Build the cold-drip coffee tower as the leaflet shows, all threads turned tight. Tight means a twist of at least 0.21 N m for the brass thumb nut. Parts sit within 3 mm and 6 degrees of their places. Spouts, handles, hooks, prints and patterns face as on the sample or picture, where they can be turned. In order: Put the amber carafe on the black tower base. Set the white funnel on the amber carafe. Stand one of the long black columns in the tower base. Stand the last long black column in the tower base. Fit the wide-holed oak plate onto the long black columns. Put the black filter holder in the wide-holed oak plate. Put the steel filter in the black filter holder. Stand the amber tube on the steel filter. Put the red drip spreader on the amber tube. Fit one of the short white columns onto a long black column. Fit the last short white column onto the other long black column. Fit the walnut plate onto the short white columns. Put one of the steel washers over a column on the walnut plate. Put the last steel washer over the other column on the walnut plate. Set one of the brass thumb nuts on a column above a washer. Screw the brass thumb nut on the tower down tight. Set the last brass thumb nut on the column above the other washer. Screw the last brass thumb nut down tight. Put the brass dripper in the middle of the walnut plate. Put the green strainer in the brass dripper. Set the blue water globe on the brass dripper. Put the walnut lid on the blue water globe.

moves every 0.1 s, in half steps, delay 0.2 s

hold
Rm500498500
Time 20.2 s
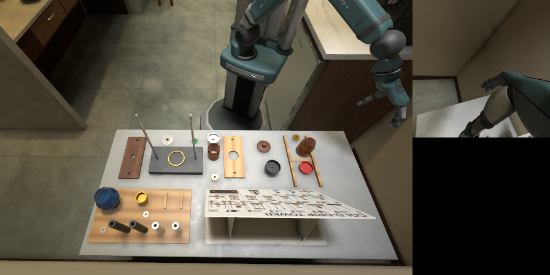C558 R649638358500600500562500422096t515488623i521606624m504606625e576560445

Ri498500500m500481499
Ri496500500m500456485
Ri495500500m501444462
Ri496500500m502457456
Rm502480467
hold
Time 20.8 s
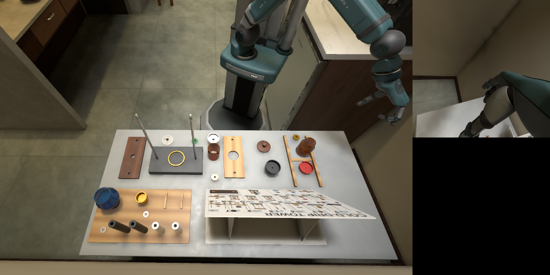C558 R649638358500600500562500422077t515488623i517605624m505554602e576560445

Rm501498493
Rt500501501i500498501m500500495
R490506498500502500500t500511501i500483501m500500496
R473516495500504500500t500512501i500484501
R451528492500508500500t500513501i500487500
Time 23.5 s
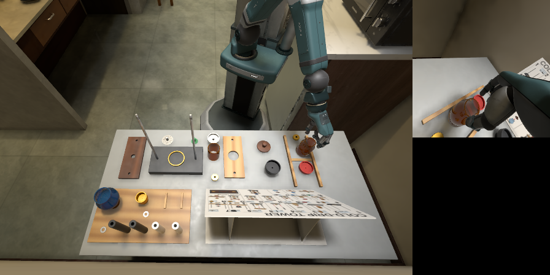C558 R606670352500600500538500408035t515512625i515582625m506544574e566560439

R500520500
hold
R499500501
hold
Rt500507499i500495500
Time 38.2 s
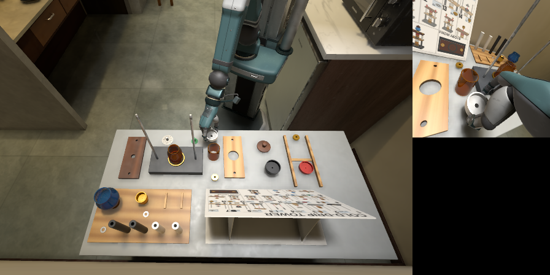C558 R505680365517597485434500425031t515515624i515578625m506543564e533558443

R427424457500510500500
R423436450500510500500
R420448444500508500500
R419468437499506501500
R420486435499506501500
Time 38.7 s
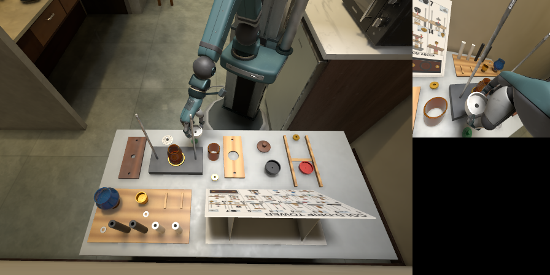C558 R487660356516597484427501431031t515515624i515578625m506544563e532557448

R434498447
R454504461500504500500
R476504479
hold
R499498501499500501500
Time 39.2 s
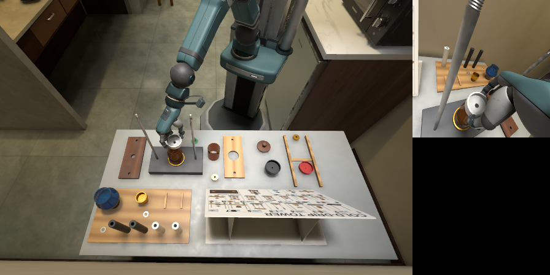C558 R470656341515597484424501435031t515515624i515578625m506544563e523564437

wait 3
R500500500
hold
hold
R500502500
R500506500
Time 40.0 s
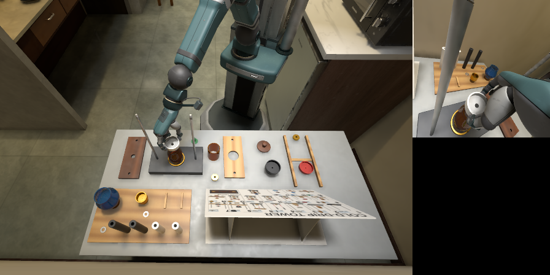C558 R469657340515597483424500435031t515515624i515578625m506544563e523565436

R500510500
R500512500
R500512500
R500512500
R500512500
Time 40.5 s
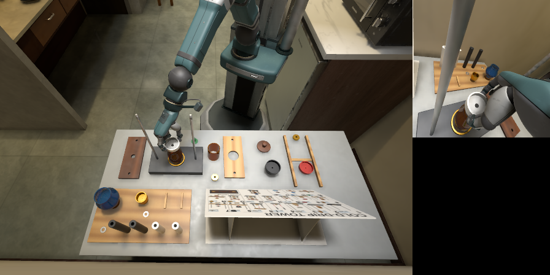C558 R469659340515597483424500435031t515515624i515578625m506544563e522565436

R500510500
R500510500
R500510500
R500512500
R500512500
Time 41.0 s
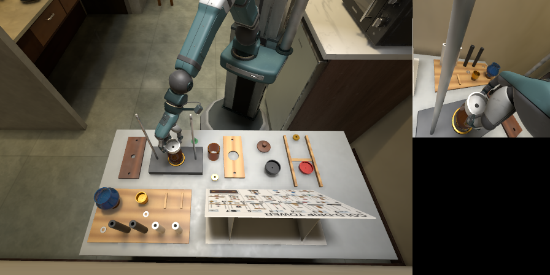C558 R469662340515597483424500435031t515515624i515578625m506544563e522567435

R500512500
R500510500
R500508500
hold
hold
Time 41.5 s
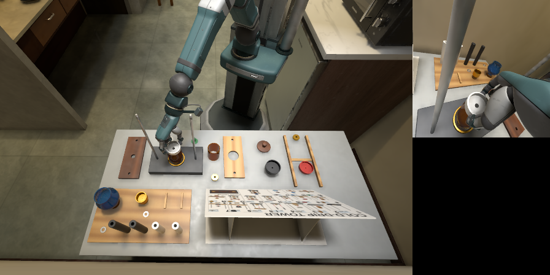C558 R469665340515597483424500435031t515515624i515578625m506544563e521567434

Rt500507499i501493499
Rt499500500i500499500
Rt500498500i500502500
Rt500496500i500504500
Rt500492500i500508500m500499503
Ri500508500m500499506
Rt500496500i500505500m500500507
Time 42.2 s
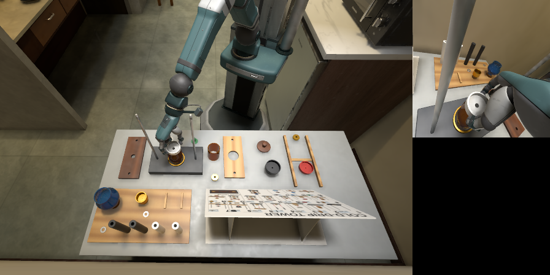C558 R469665340515597483424500435035t515513624i515581625m506544563e521568434

Ri500501500m500500506
Rm500500506
hold
hold
R500480500
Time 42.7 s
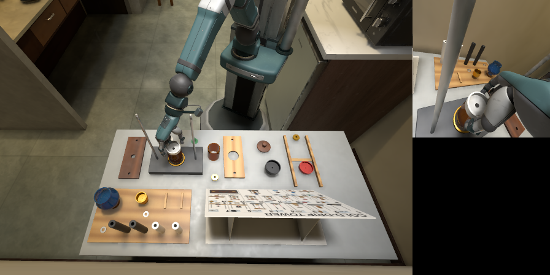C558 R469665340515597483424500435044t515507624i515587625m506544571e521568434

R501462501
R507450507
R511450514497502500500
R515442533494508497500
R514436551493512496500
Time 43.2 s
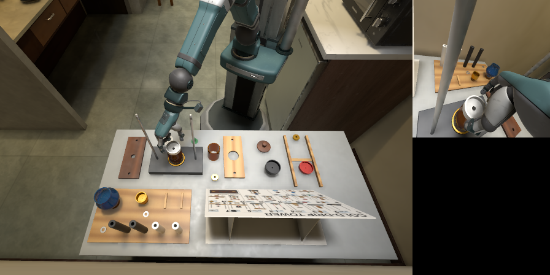C558 R469659341515597483424500435044t515507624i515587625m506543574e523565436

R499440568490518496500
R481452578490524496500
R462464584489528494500
R448472590490530496500
R438480591490532496500
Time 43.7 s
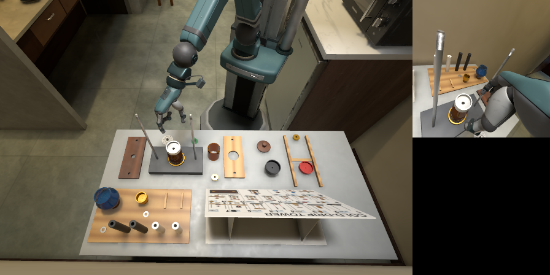C558 R470644354515595473416498445044t515507624i515587625m506543574e530556451

R433486591490534496500
R431488590487534496500
R431490587489534497500
R433492586489534497500
R431496584487534496500
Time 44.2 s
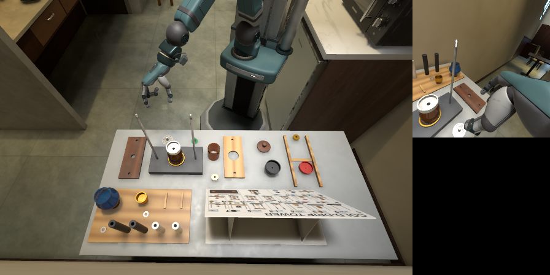C558 R455638376509591460404497472044t515507624i515587625m506543574e533552463

R430496585487534498500
R428498587487534498500
R428498590489534500500
R428498590489532500500
R428498587492530500500
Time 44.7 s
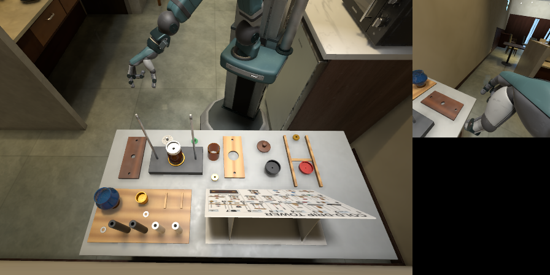C558 R437637397497586448400499503044t515507624i515587625m506543574e533551467

R431498584494526500500
R444500569497518500500
R460500550500512500500
R477500528
hold
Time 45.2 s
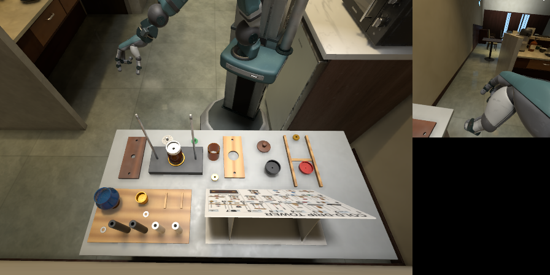C558 R419636418484582445404500528044t515507624i515587625m506543574e527552470

hold
hold
hold
R500492500e501492501
R500480500e501480501
R500468500499500501500e500466500
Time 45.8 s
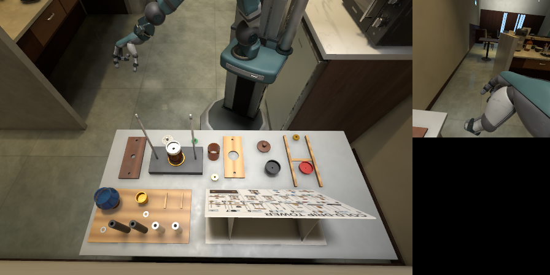C558 R417636420484582445404500529044t515507624i515587625m506543574e527553470

R500458500e500458500
R500446500500500500500e504454501
R500446500e504456501
R500452500e501458501
R500458500e500458500
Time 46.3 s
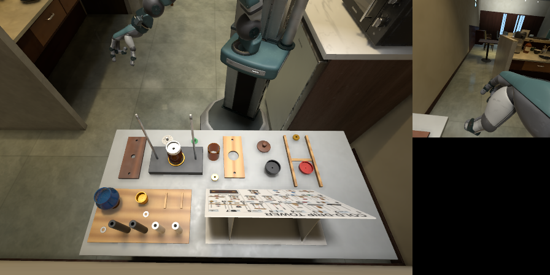C558 R417627420483582445404500529044t515507624i515587625m506543574e527544470

R500458500e500458500
R500458500e500458500
R500458500e500458500
R500458500e500458500
R500460500e500458500
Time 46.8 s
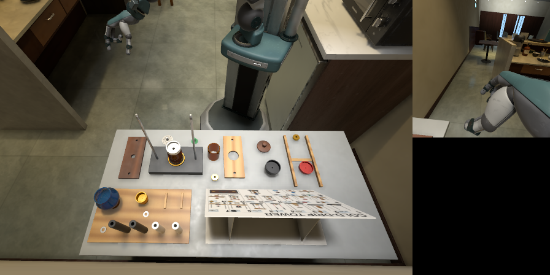C558 R417614420483582445404500529044t515507624i515587625m506543574e528531470

R500460500e500458500
R500460500e500458500
R500460500e500458500
R500462500e499458499
R500472500e494460497
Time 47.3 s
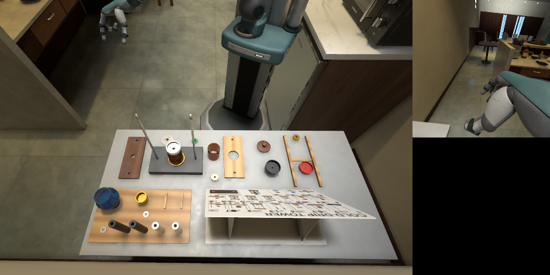C558 R417604420483582445404500529044t515507624i515587625m506543574e528522470

R500486500e496476499
hold
hold
hold
hold
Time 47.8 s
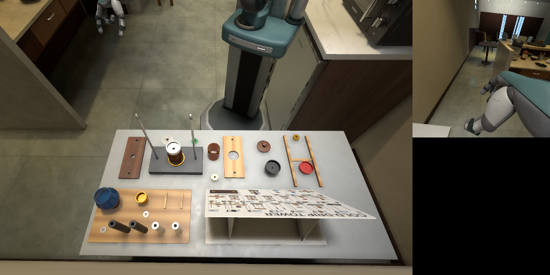C558 R417599420483582445404500529044t515507624i515587625m506543574e527515470

hold
B503500505
B509500516
B518501532
R500502494 B526501547
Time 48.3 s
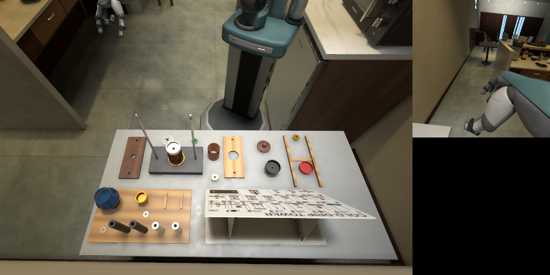C558 R417598418484582445404500529044t515507624i515587625m506543574e527515469

B533502558
B538502566
B542503573
R501500499 B544503575
B543503575
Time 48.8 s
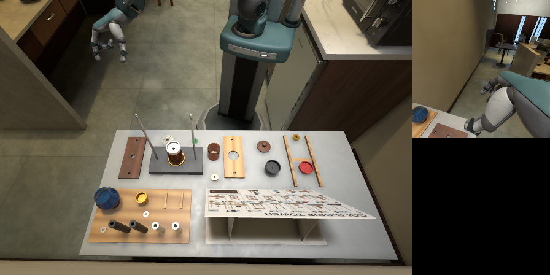C558 R427598378495582443400500509044t515507624i515587625m506543574e525515452

B541503570
B537502564
B531502554
R500498500 B524501542
R500496503 B516501528
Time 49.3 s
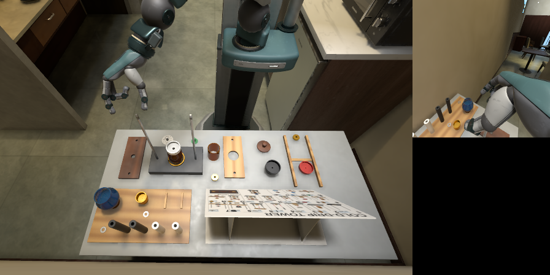C558 R452599329509582443401500484044t515507624i515587625m506543574e528515425

R499498504 B507501512
R497500503 B505501511
B509501522
R503500497 B518501540
R504502493 B525502554
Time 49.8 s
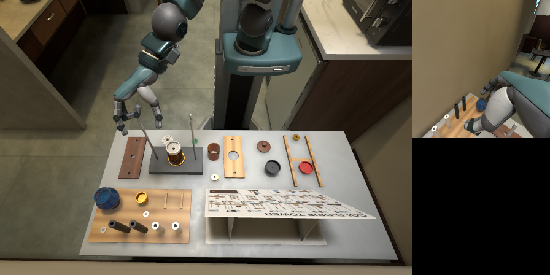C558 R462598316514582444403500476044t515507624i515587625m506543574e531515416

B531502564
B532502568
B532502566
B529502562
B524502551
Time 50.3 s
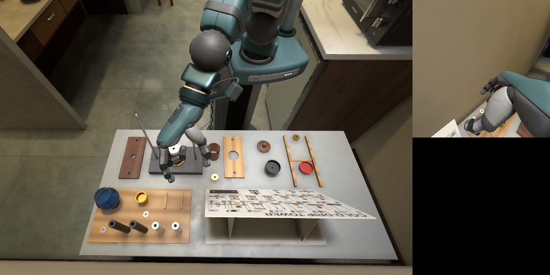C558 R499599284527582449412500453044t515507624i515587625m506543574e541515397

B517501537
B509501519
R499498501 B503501513
R499498501 B500501523
B499501541
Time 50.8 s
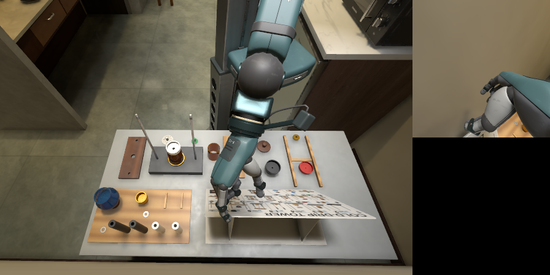C558 R519598272532582453417500444044t515507624i515587625m506543574e548515389

R503500500 B499501551
B500501547
B500501533
hold
R497500500
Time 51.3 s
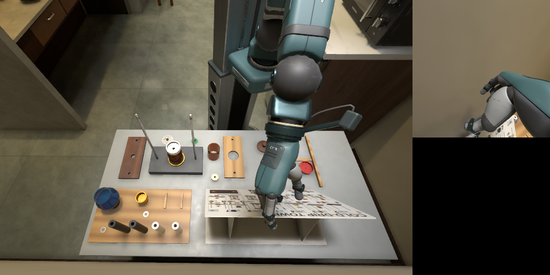C558 R540598269539582457426500433044t515507624i515587625m506543574e553515389

hold
hold
hold
R477508503500504500500t500503500i500497500 B500500500
R452520502500510500500t500512500i500488500
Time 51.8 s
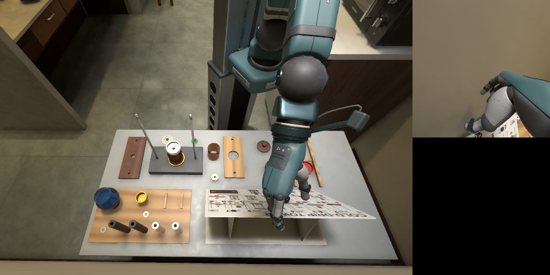C558 R541598269539582458427500432044t515507624i515587625m506543574e553515389

R424532502500516500500
R404540502500518500500t500511500i500488500
R394544503500520500500t500508500i500494500
R391546506500520500500t500501500i500495500
R391546506500520500500t500502500
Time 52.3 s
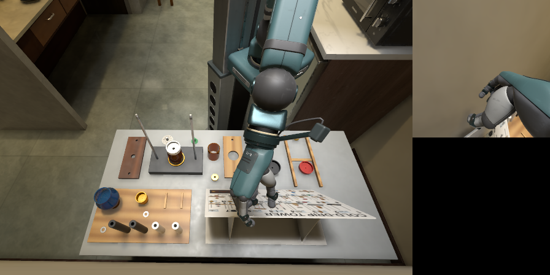C558 R525605269534582454419500441025t515519624i515574626m506543574e550516385

R391546506499520501500t501500500i500497500
R392548504499518501500t501506499i501493499m500500499
R392550504500518500500t500502500i500497500m500500501
R392550504500518500500i500501500
R391552506500516500500
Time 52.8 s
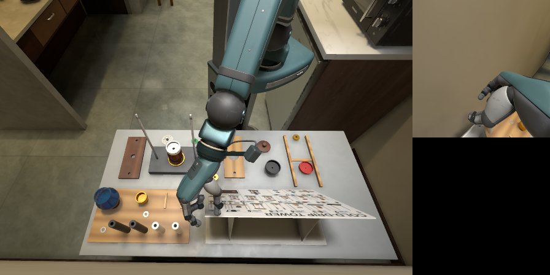C558 R498618270526582449411500455018t516523624i515568625m506543573e540522376

R394552506500516503500
R394552506499516501500
R395552507500516500500
R395554507500514500500
R395554507499514501500
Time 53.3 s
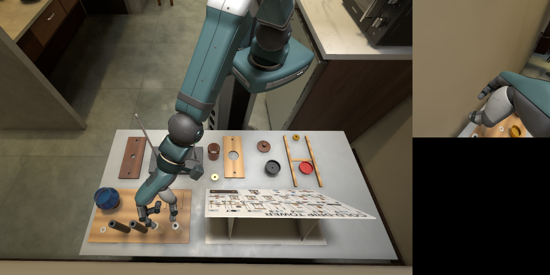C558 R470631270518582445405500469019t515523624i515570625m506543575e527532367

R397554506499514501500
R397552506500512500500
R401550505500512500500
R419540506499510501500
R442530506499506501500
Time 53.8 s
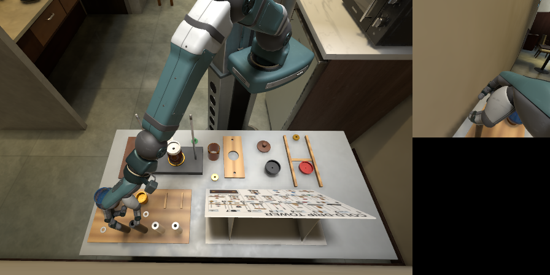C558 R444645271512582444402500480019t515523624i515570625m506543575e512547360

R469514502
R487504501500502500500
hold
R500498503
hold
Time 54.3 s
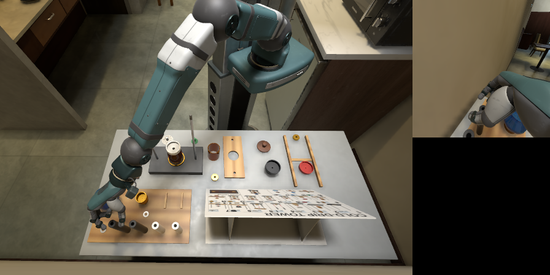C558 R434651271509582443401500485019t515523624i515570625m506543575e506556359

hold
R500500500
hold
R504500501
R524500505500498500500
R544500508500496500500
R554500509500494500500
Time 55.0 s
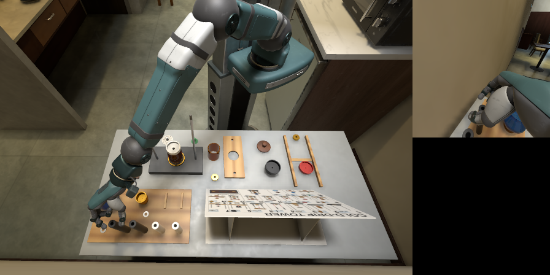C558 R434650271509582443401500485019t515523624i515570625m506543575e506556359

R549500508
R531500503500496500500
R513502502
hold
R500500500
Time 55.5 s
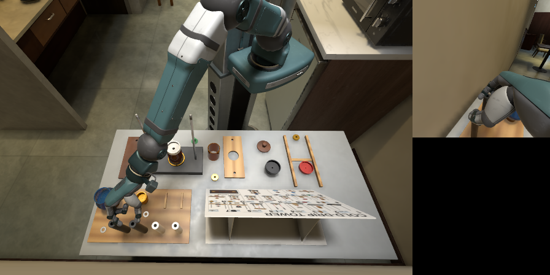C558 R445651273511582444402500481019t515523624i515570625m506543575e510550360

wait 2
R500514500
R500530500
R500540500
R500542500
R500538500
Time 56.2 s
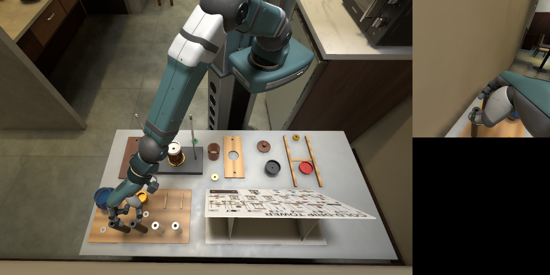C558 R445653273511582444402500481019t515523624i515570625m506543575e509552359

R500534500
R500522500
hold
hold
hold
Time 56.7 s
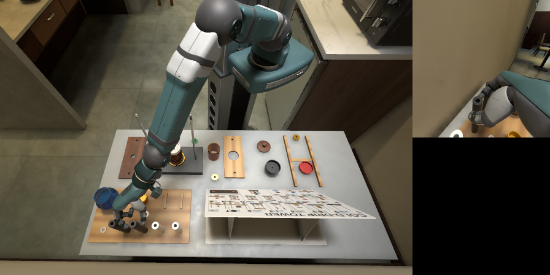C558 R445663273511582444402500481019t515523624i515570625m506543575e507557356

Rt500505500i500495500
hold
Rt500505500i500495500
Rt500504500i500494500
Rt500504500i500495500
Rt500504500i500494500
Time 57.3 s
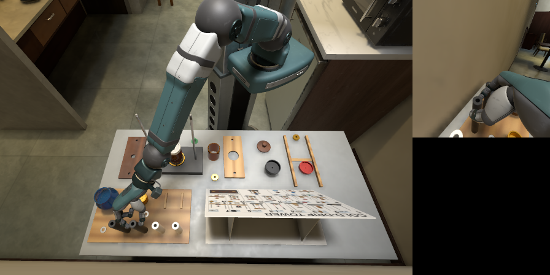C558 R445663273511582444402500481013t515527624i515566626m506543575e507558356

Rt500504499i501495499m500500499
Rt501514496i502485495m500500497
Rt502524491i504476490
Rt503528489i505474488m500500497
Rt503529489i505473488m500500497
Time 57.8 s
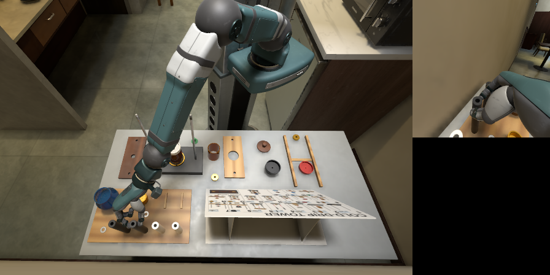C558 R445663273511582444402500481007t515530624i515561625m507544573e507558356

Rm500500497
Rm500500497
Rm500500497
hold
R500486500m500500497
R500466500
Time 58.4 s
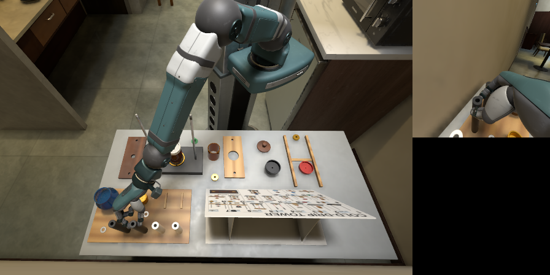C558 R445663273511582444402500481006t515531624i517561625m507544568e507558356

R500450503m500500497
R501448510
R501442524500502500500
R504430544500504500500t504528489m500501498
R505414559500506500500
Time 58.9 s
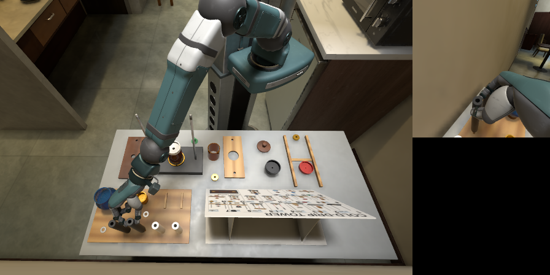C558 R445653274511582444402500481006t515531624i517561625m507544564e510549360

R506408567500508500500
R505406571500508500500
R506408572501508499500
R506408572501508499500
R506406572501508499500
